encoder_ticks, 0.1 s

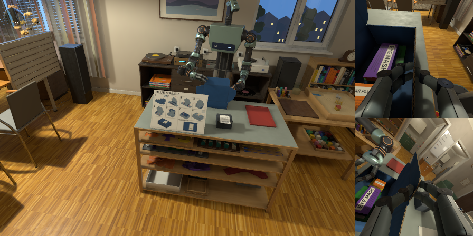R joints 28 3 69 80 -92 -37, 568 -36 1061, 1 97 -22, 71 15 68, 0, tips 0 -7 145, 12 12 148, -12 3 145. L joints -10 3 94 59 -76 2, 400 63 857, 18 -81 -56, -98 -22 0, 0, tips 0 8 144, 12 -6 146, -12 -6 145. Torso joints 821. Base. Camera 2255 356 1754, -79 -30 -54, -38 93 3
2371,2085,2834,2960,996,1622,0,0,-7,145,12,12,148,-12,3,145,1938,2078,3115,2721,1181,2072,0,0,8,144,12,-6,146,-12,-6,145,821,0,0,2048

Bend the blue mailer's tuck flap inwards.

2320,2092,2859,3014,1044,1395,1,0,22,127,12,-19,131,-12,-13,136,1940,2078,3110,2719,1181,2071,0,0,-19,128,12,16,134,-12,14,134,821,0,0,2048
